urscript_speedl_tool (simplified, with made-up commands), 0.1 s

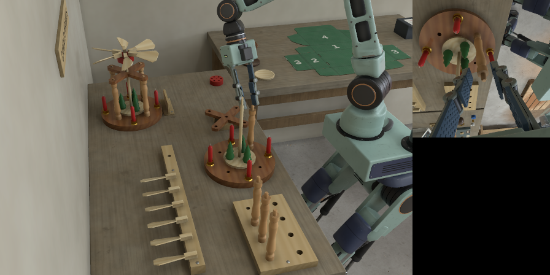R 129 704 1203, 22 91 -34, 84 0 53, 36. Base. Camera 900, 0 58 82, 100 1 0

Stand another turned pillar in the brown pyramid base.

speedl(in_tool([-0.061, 0.000, -0.203, -0.25, 0.24, -0.55]), a=5)
rq_move(177)
set_base([0.000, 0.000, 0.00])
